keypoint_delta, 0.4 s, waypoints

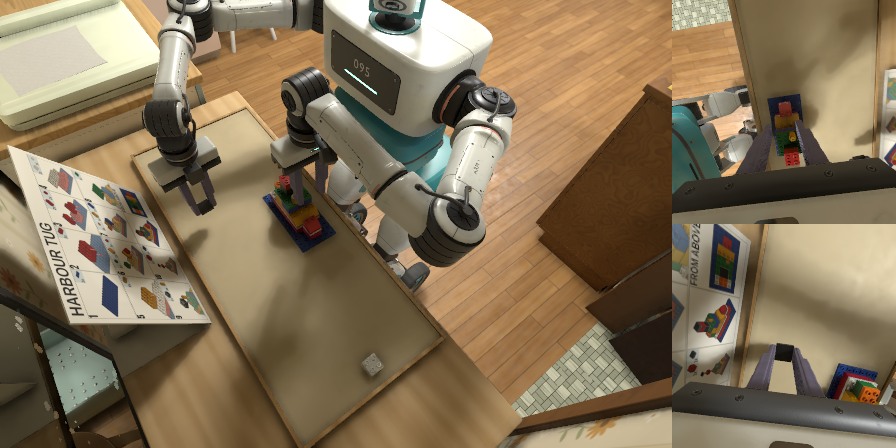R -290 740 522, -1 100 -1, 76 1 65, 31. L -40 657 499, -1 100 0, -82 0 -58, 43. Base. Camera 816, 2 84 54, 100 -2 0

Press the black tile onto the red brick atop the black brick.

R580450519524501522476499482 L559510421473501477531499519 B500500500
